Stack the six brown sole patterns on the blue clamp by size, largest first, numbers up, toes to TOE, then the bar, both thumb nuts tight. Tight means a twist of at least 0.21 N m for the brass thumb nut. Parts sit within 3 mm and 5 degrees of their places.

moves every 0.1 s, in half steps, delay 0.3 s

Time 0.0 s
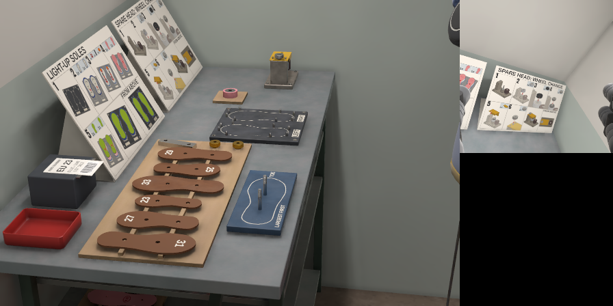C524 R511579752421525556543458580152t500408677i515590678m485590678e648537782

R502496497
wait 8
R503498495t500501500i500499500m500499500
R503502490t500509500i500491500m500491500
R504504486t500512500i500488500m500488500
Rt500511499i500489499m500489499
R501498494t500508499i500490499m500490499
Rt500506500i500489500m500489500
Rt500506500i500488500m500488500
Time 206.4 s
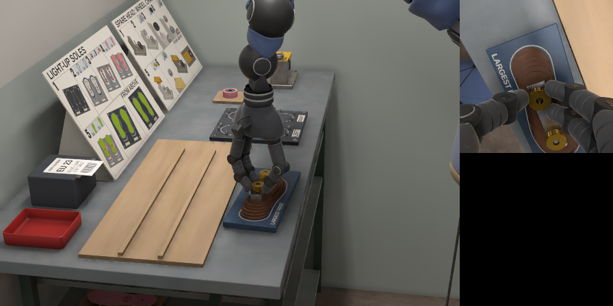C524 R512678614500600500435500576017t500480676i515519678m485521678e526539709

R498498499499600502500e494518510
R500496500500602500500
R500496500500602500500e495516509
R500498500500602500500
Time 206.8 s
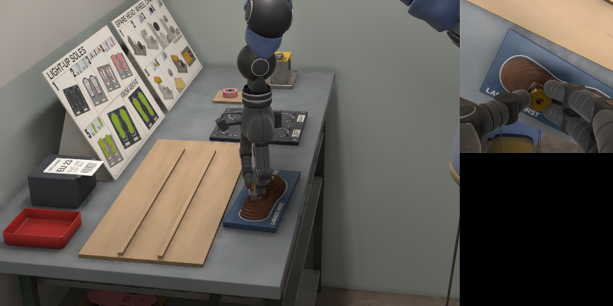C524 R511678614500600500500500600015t500482676i515518678m485520678e525543710

R502496501500602500500e494518510
R502496501500604500500
R502498501500602500500e497516510
R502498501500600500500
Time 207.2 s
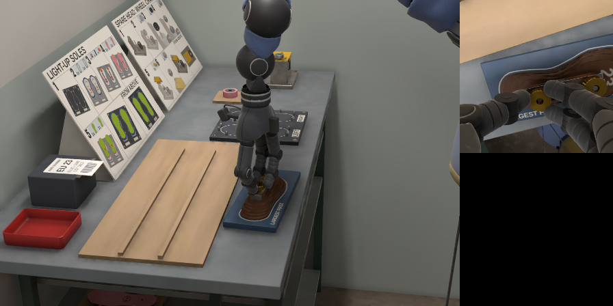C524 R510678614500600500560500580015t500482676i515518677m485520678e525545712

R503496499499598502500
R503496499499598502500e497516510
R504496500500598500500
R504496500500598500500
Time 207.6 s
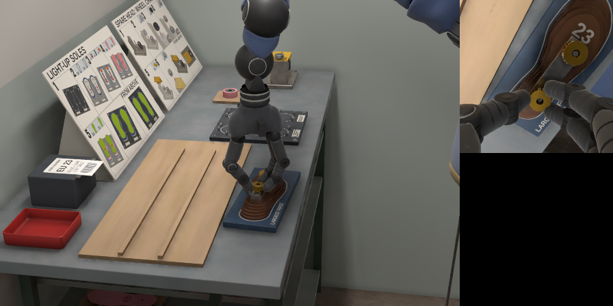C524 R510678615500600500599500510015t500482676i515518677m485520678e523549714

R504498500500598500500e497516510
R505498499500598500500
R504496498500598500500e497514505
R504496498500598500500
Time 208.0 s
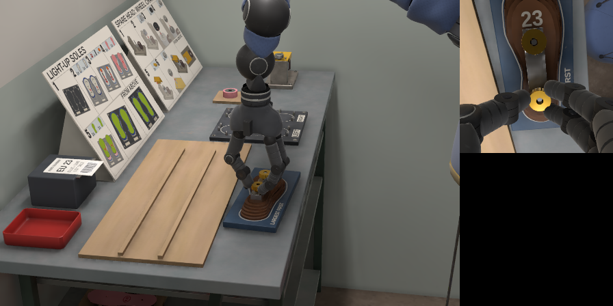C524 R511678616500600500582500443015t500482676i515518677m485520678e523551716

R504496498500598500500e496514507
R504496498500598500500
R505496496500600500500e496514507
R505498496499600502500
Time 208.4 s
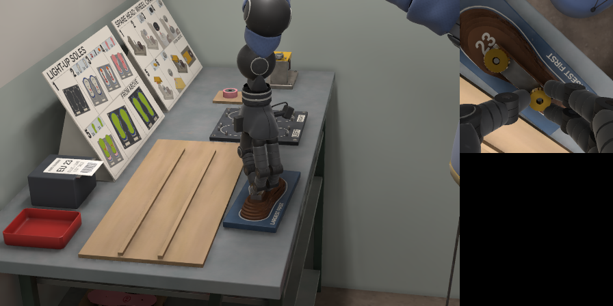C524 R511678616500600500525500403014t500482676i515518677m485520678e522554716

R503496495499598502500e498514508
R503496495500598500500
R503496495500594500500e497512505
R502496497500584500500
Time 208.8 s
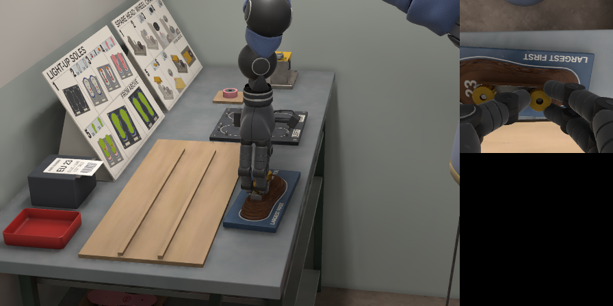C524 R512678616500600500464500407014t500482676i515518677m485520678e521556717

R502496497500562500500
R501496498500532500500
R501496498t500510497i500493498m500493498
Rt500508497i500494498m500494498
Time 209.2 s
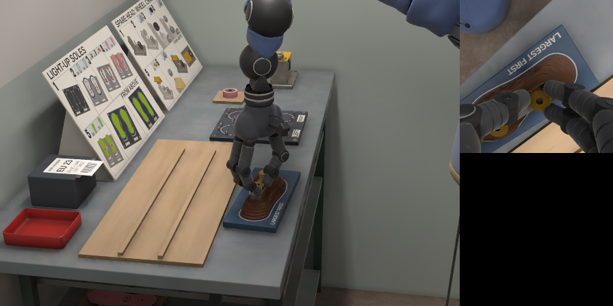C524 R512678615500600500414500449014t500482676i515518677m485520678e521558717

Rt500510497i500493498m500493498
Rt500506498i500496499m500496499
R501496498t500501500i500499500m500499500
R501496498500492500500t500499500i500501500m500501500
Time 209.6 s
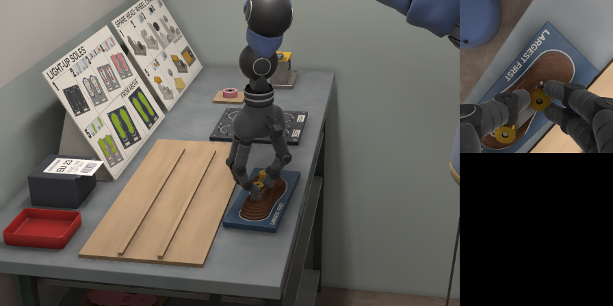C524 R512678615501600500408501462015t500481677i515518678m485520678e520559717

R501496498500480500500t500498500i500503500m500503500e502496504
R502496501500458500500t500497500i500504500m500504500
R502494501500432500500t500497500i500504500m500504500e505492503
R502496501500412500500t500496500m500501500
R500496500500404500500i500502500e506490501
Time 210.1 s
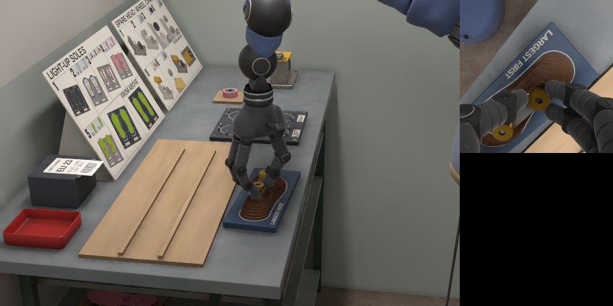C524 R512678615501600500412501453020t500479677i515520678m485522678e520558717

R500498500502402501500m500501500
R498496499502404501500i500501500m500501500
R499496497500404500500i500501500e503492502
R498498499500404500500
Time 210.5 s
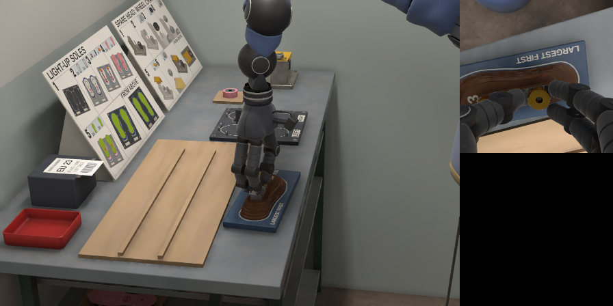C524 R512678616500600500465500406027t500474677i515524678m485524678e522555717

R501498498500402500500e504490500
R501498498500402500500
R499496497500402500500e505490496
R499496497500400500500
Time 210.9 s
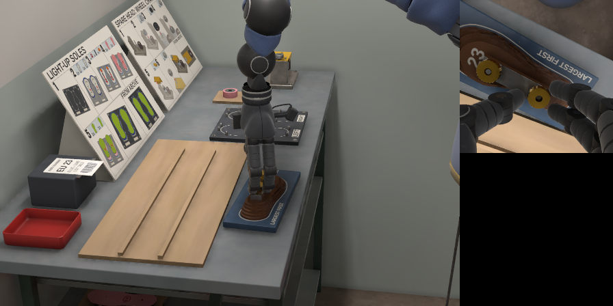C524 R511678616500600500534500406028t500474677i515525678m485525678e522553716

R500496496502398501500e503490495
R500498496502398501500
R501498494500400500500e503488495
R503498495500400500500
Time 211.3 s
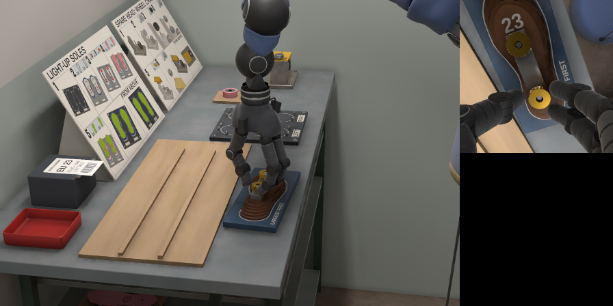C524 R510678616500600500583500444028t500474677i515525678m485525678e523551716

R503496495500398500500e505488496
R502498497500398500500
R502496497500400500500e505488496
R505498496500400500500
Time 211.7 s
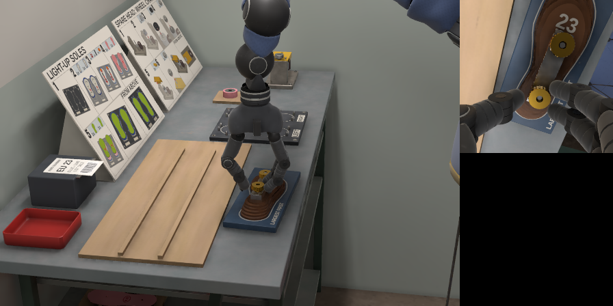C524 R510678615500600500599500513028t500474677i515525678m485525678e524548713

R506498494500398500500e503488495
R505498496500398500500e505488496
R504496498499400502500
R505496499500400500500e505490499
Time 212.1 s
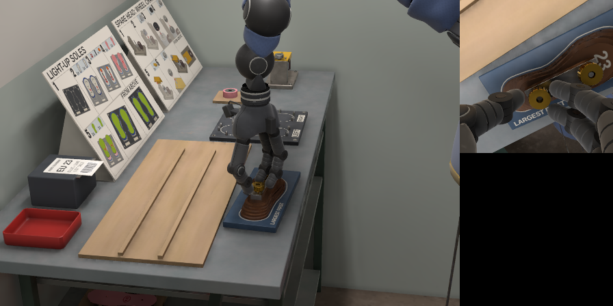C524 R511678614501600500565500576028t500474677i515525678m485525678e524545712

R505498499500400500500
R505498499500398500500e506488494
R505498499500398500500
R505496499500400500500
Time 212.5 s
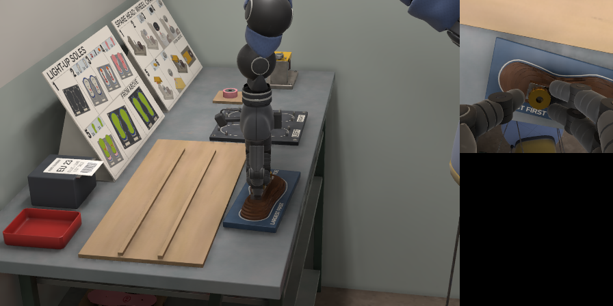C524 R511678614500600500497500600028t500474677i515525678m485525678e526542710

R504498500500400500500e506488497
R503498502500398500500
R504498500502404501500
R504500500502418501500e502492497
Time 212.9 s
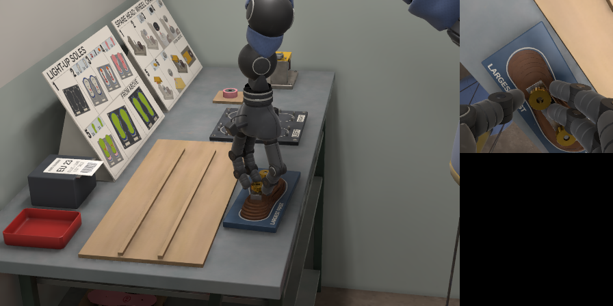C524 R512678614500600500431501573028t500474677i515525678m485525678e527539709

R503500499500442500500
R503498499500470500500
hold
R503498499
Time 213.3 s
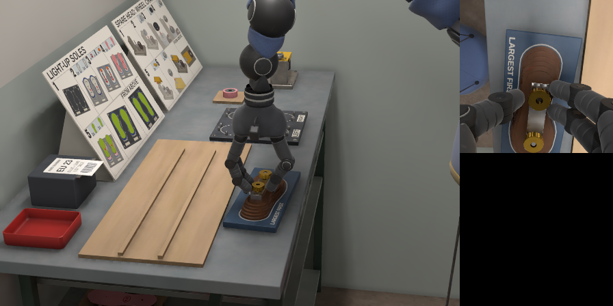C524 R512678615500600500401500513028t500474677i515525678m485525678e528536707

hold
R501498498500502500500t500506500i500495500m500495500
R501498498500504500500
R502498497500514500500t500506500i500495500m500495500
R504498498500534500500t500501500i500495500m500499500
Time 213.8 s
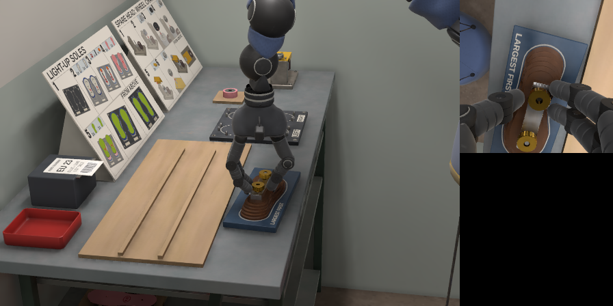C524 R512678615500600500400500509028t500474677i515525678m485525678e528536707

R502498497500558500500i500495500e496510507
R500498496500580500500t500504498i500499499m500497499
R500496496500592500500t500509497i500497498m500494498e493516508
R501498498500598500500t500513495i500494497m500490497
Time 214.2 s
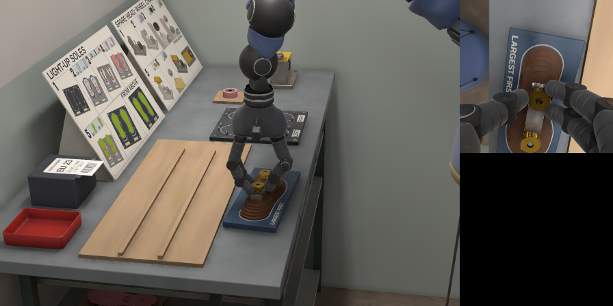C524 R512678615500600500402500521018t500480677i515519678m485522679e528537708

R501496498499598502500t500514495i500492497m500489496e495516509
R499496497499598502500t500513495
R499496497500598500500
R500496500500600500500i500492497e494518510
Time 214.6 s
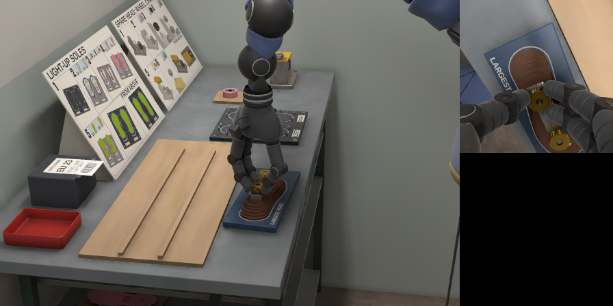C524 R512678614501600500433500574015t500481677i515518678m485521678e526539709

R500496500500602500500
R500496500500602500500e495516509
R500496500500602500500
R502496501502602501500
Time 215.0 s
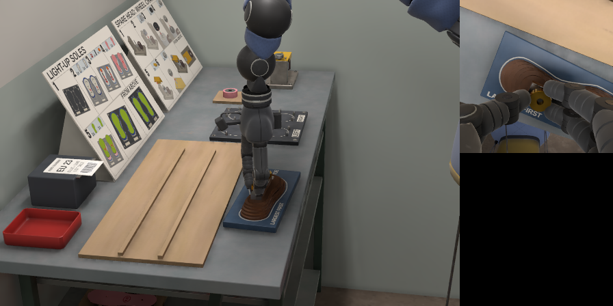C524 R511678614500600500498500600014t500482676i515518677m485520678e525542710

R502496501500602500500e497518510
R503496499500602500500
R503496499500602500500e497516510
R503496499500600500500
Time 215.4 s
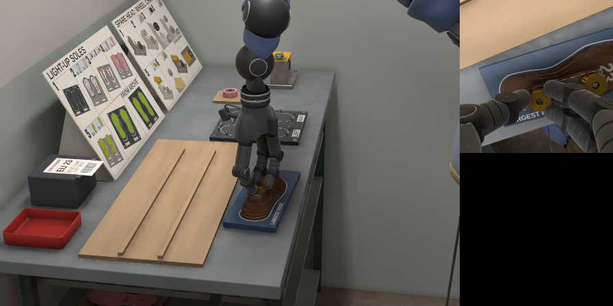C524 R510678614500600500566500575014t500482676i515517677m485520678e524546712

R503496499499598502500e497516510
R503496499499598502500
R504496498500598500500
R504496498500598500500e496514507
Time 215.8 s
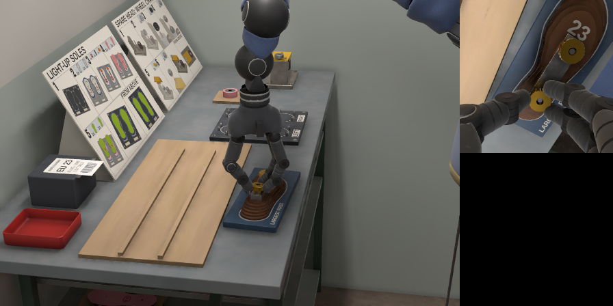C524 R510678615500600500599500512014t500482676i515518677m485520678e524548714

R504496498500598500500
R504496498500598500500e498512508
R504496498500598500500
R505496496500598500500
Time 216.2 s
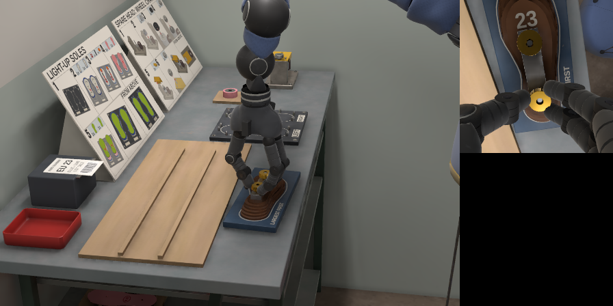C524 R511679616500600500578500437014t500482676i515518677m485520678e523552716

R503496495499598502500e498514508
R502496497499598502500
R503494495500598500500e497512505
R503496495500598500500
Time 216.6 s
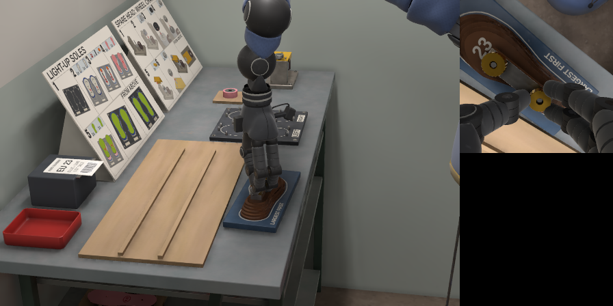C524 R511679616500600500518500402014t500482676i515517677m485520678e522555717

R503496495499598502500e498512508
R502496497499598502500
R500496496500590500500
R500496496500578500500e497510505
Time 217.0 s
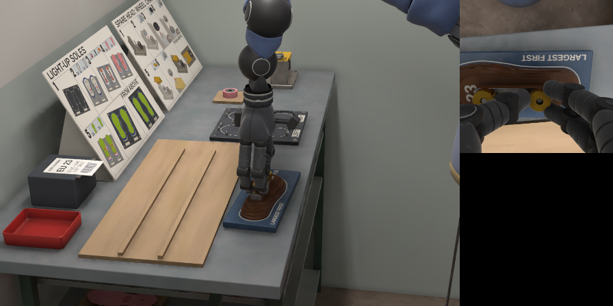C524 R512679616500600500450500413014t500482677i515517677m485520678e521557717

R499496497499552502500
hold
R501494498500504500500
hold
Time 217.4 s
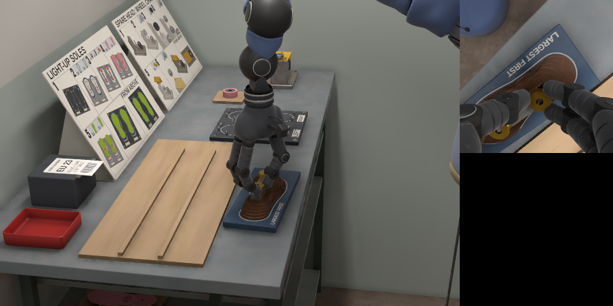C524 R512679615501600500409501458014t500482677i515517677m485520678e520558717

hold
Rt500510496i500494498m500491497
R500494500499496502500t500504498i500497499m500496499
R500494500499484502500t500499500i500501500m500501500
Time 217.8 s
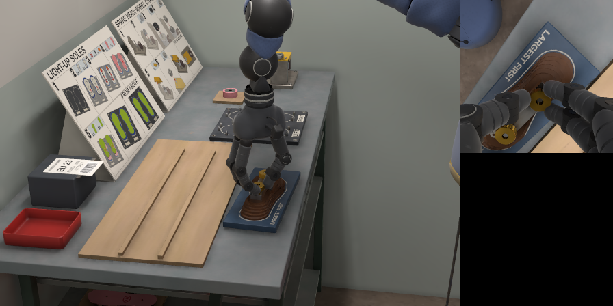C524 R512679615501600500408501462014t500482676i515517677m485520678e520558717

R500494500500468500500t500498500i500502500m500502500
R500494500502442501500t500498500i500503500m500503500e504492500
R500494500502418501500t500497500i500503500m500504500
R500494500500404500500t500494500i500505500m500504500e506490501
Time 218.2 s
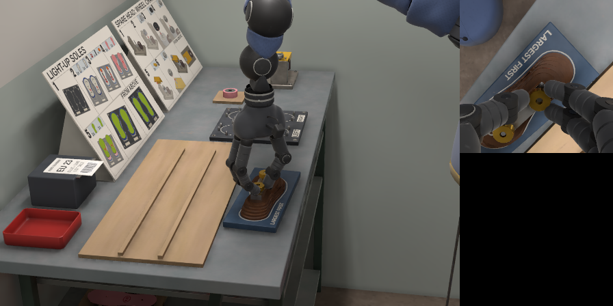C524 R512678615500600500412500452018t500480677i515519678m485521678e521558718

R500496500500402500500m500501500
R500496500500404500500t500497500i500502500
R500498500502404501500e503492499
R498498499502404501500
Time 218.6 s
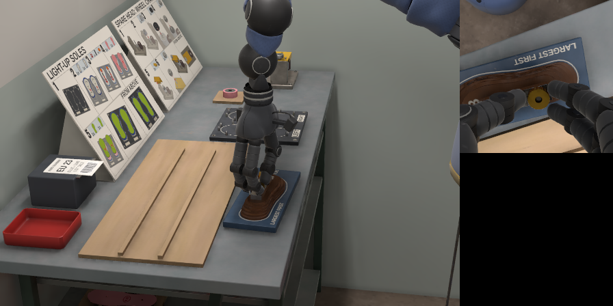C524 R512678616500600500459500409028t500474677i515524678m485525678e522556717

R499496497500402500500e505490496
R499498497500402500500
R499498497500402500500e504490498
R499498497502402501500
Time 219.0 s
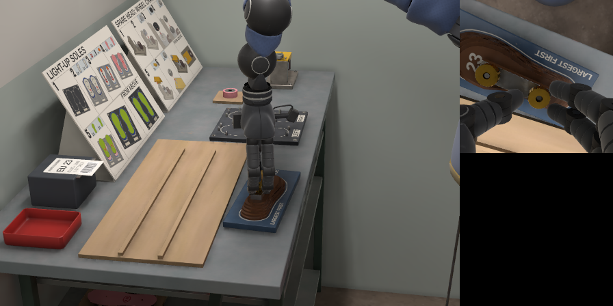C524 R511678616500600500518500402029t500473677i515525678m485524678e522554717

R500496496502400501500e503488495
R502498497500398500500
R502496497500398500500e505490499
R502496497500400500500
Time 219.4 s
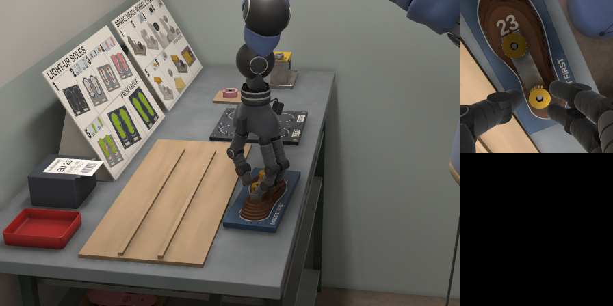C524 R510678616500600500578500437029t500473677i515525678m485524678e523551715

R501496494502400501500e502488492
R501498494502398501500
R503498495500398500500e504488493
R505498496500400500500
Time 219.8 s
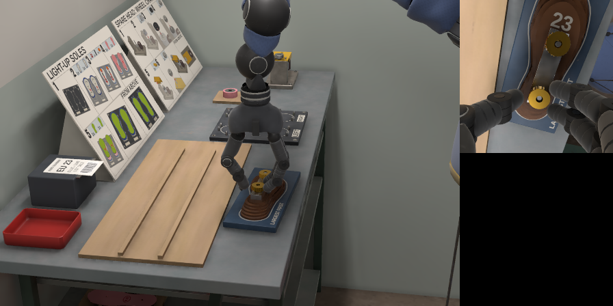C524 R510678615500600500599500515029t500473677i515525678m485524678e524548714

R505496496500400500500e505488496
R505498496500398500500
R504498498500398500500e505488496
R505498499500400500500
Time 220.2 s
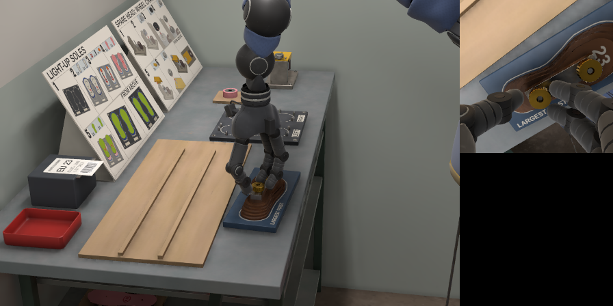C524 R511678614500600500564500577029t500473677i515525678m485524678e524545712

R505496499500400500500e506488497
R505498499500398500500
R505496499500398500500e506488497
R505496499500400500500
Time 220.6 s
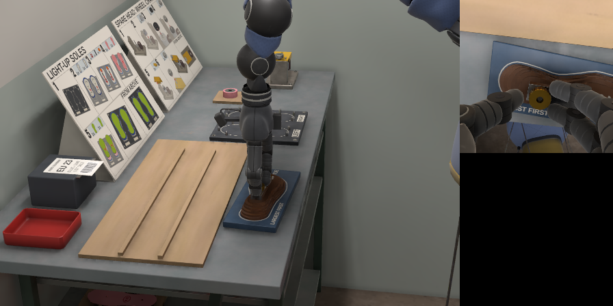C524 R511678614500600500496500600029t500473677i515525678m485524678e525542710

R504498500500400500500e506486497
R504500500500400500500
R504498500500400500500
R504500500502412501500e504492498
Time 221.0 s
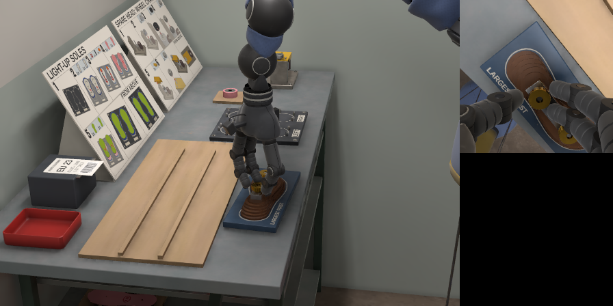C524 R512678614500600500437500577029t500473677i515525678m485524678e527539709

R503500502502430501500
R503498499500458500500
hold
hold
